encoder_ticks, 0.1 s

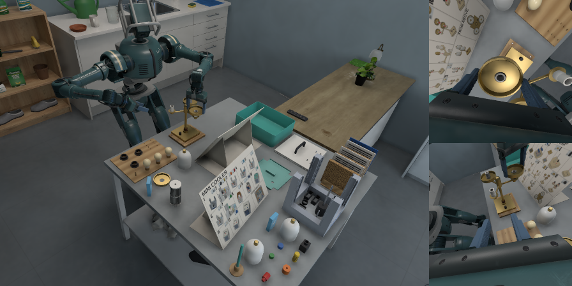R joints 62 86 -54 109 139 -70 116, 395 -272 305, 11 81 -57, 99 -15 -1, 45. L joints 94 6 -85 66 -89 97 -11, 525 -6 241, 0 0 -100, -95 -32 0, 88. Torso joints 366. Base. Camera 1527 -1063 1193, -48 61 -63, 74 67 8
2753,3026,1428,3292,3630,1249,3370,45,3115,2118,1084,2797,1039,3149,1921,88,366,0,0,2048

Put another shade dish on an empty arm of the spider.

2753,3026,1428,3292,3630,1249,3371,45,3102,2120,1078,2803,1031,3137,1923,79,366,0,0,2048
